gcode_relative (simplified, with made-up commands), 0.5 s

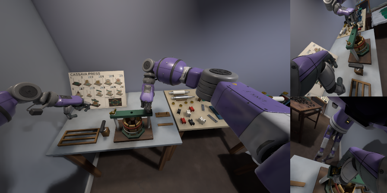R 485 -153 205, 0 0 -100, -87 49 1, 16, tips 15 24 124, 16 67 125, 6 43 74, -10 40 66. L 550 200 203, 0 0 -100, -50 87 0, 21, tips 17 -22 106, 17 -72 108, 6 -44 74, -10 -40 66. Base. Camera 138 -25 605, 73 -22 -65, -29 -96 0

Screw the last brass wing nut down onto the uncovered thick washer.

T1 G91 G1 X-4.2 Y-0.1 Z-4.1 A-0.2 B-0.2 C-14.5 S0.0
T1 M100 (thumb) 2.2 20.1 -6.2
T1 M100 (index) 3.6 -18.1 -6.4
T1 M100 (middle) 0.1 0.0 -3.1
T1 M100 (ring) 0.0 0.0 -3.1
